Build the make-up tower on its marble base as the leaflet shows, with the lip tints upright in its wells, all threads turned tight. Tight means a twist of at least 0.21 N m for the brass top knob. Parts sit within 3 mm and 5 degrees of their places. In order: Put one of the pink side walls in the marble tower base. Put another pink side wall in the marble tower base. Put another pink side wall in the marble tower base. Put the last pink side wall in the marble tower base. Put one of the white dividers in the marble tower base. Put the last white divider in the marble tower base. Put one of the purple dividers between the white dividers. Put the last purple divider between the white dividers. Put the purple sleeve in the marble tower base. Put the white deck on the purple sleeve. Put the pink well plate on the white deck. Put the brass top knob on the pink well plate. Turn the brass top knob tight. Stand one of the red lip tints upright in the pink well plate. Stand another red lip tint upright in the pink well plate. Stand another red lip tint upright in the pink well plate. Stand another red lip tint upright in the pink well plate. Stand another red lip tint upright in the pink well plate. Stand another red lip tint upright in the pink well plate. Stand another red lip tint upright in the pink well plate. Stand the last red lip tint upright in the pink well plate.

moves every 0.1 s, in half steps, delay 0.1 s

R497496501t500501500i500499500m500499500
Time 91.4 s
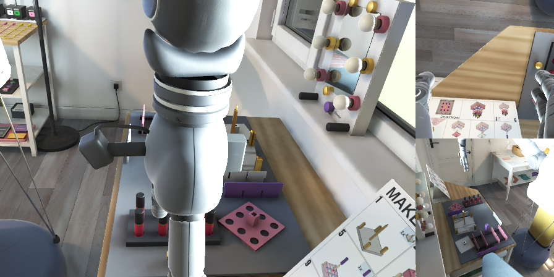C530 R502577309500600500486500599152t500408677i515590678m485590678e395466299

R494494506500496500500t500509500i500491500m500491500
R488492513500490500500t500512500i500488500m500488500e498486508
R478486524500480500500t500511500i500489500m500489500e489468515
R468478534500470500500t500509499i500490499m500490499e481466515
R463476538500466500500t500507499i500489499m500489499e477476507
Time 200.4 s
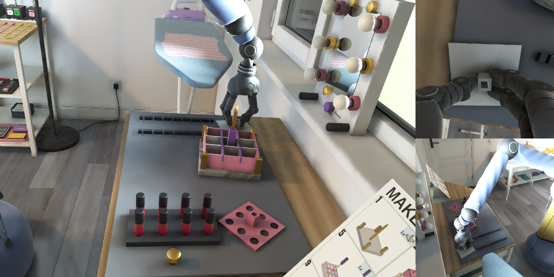C530 R544638519498600499404498472012t500481676i515516678m485515677e461484476

R498474499
R498450499
R497420497500502500500
R494400492
R493390483500502500500
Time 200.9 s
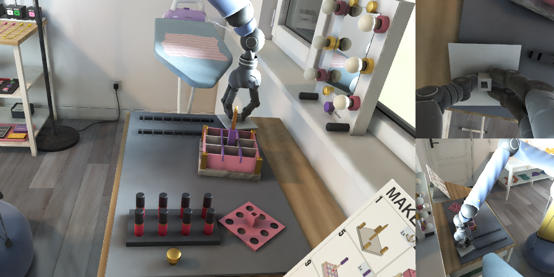C530 R544627518498600500404498472012t500481676i515516678m485515677e457475473

R492392472500504500500
R490400459499508502500
R487406448497510501500
R486418433497512501500
R483430421499514502500
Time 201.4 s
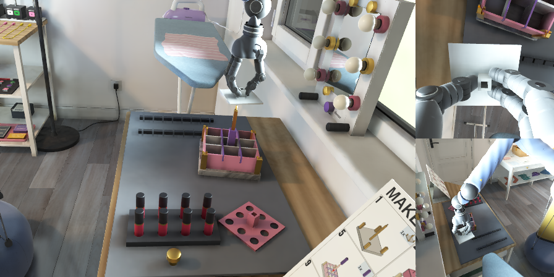C530 R541599506498600500402499480012t500481676i515516678m485515677e448459461

R479446407499514502500
R479460401498516499500
R478470398498518499500
R478472397499518502500
R478476398499518502500
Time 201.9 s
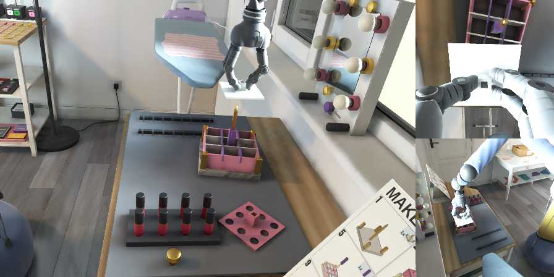C530 R537590482499600501400499493012t500481676i515516678m485515677e439453441

R479482401497516501500
R483500429497512501500
R490520465
R496520486498502499500
hold
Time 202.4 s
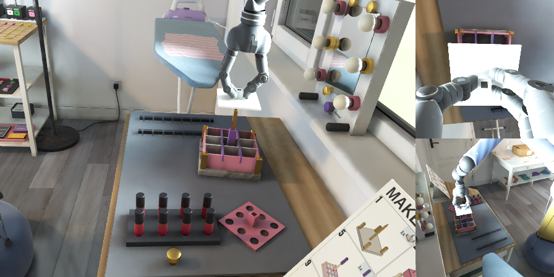C530 R534590464498600501400498503012t500481676i515516678m485515677e436454431

hold
hold
hold
R496504501499502502500
R497512503e519516514
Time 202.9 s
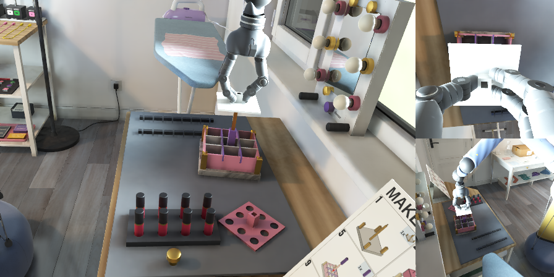C530 R534591464498600500400498504012t500481676i515516678m485515677e436454431

R497516501e517516512
R496514501
R494512498
R496508499
R498508499
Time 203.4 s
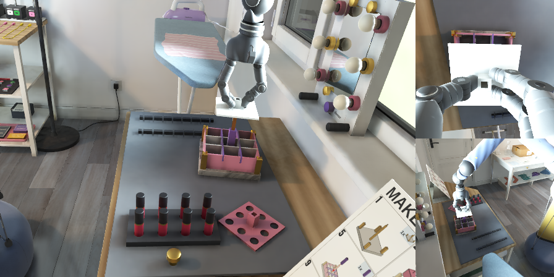C530 R533596464497600500400497505012t500481676i515516678m485515677e438456432

R497512501
R497528501
R496546499
R496556499
R498554499501498498500
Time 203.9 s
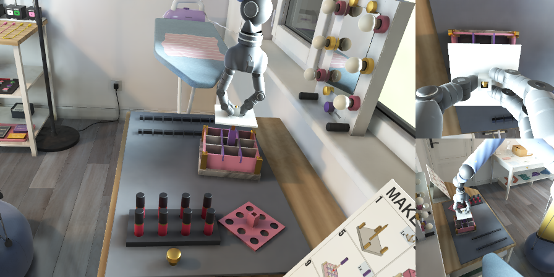C530 R533604464497600500400497505012t500481676i515516678m485515677e441462431

R497534501501496498500
R496514501
hold
hold
hold
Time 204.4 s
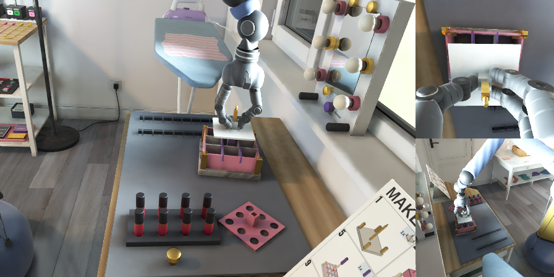C530 R533611464498600500400498503012t500481676i515516678m485515677e443465430

Rt500514494i500488495m500491497
R496496501500502500500t500509496i500492497m500494498
Rt500503499i500497499m500498499
Rt500499500i500501500m500501500
Rt500498500i500502500m500502500
Rt500497500i500503500m500503500
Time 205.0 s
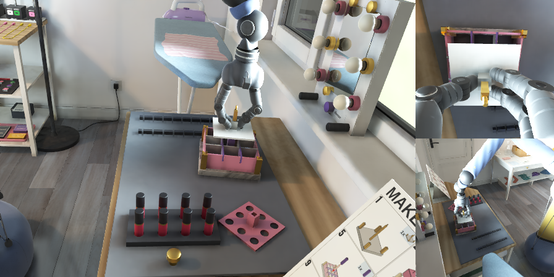C530 R533611464497600500400497504016t500479676i515518678m485516678e443465430

R498496499t500496500i500504500m500504500
Rt500495500i500506500m500507500
Rt500497500
Rt500499500
hold
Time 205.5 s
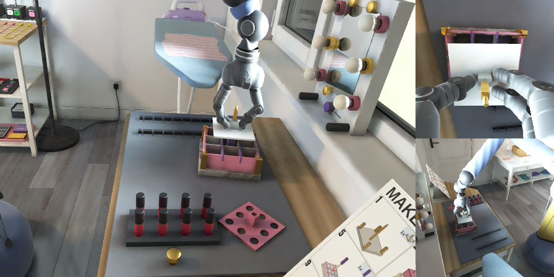C530 R533611464497600500400497504027t500474676i515523678m485523677e443465430

hold
hold
R496474499m500501501
R496456492500498500500t500497501i500503500m500504501
R492464460500486500500
R489490423500474500500t500497500i500503500
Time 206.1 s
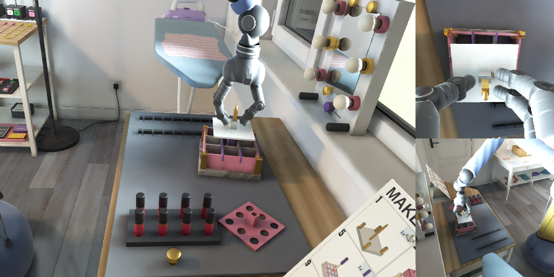C530 R533606463497600500400497502030t500473677i515525678m485526678e440461429

R488514400500468500500m500501500
R489528396501468498500
R487534395501466498500
R487532395500466500500
R495532398498466499500
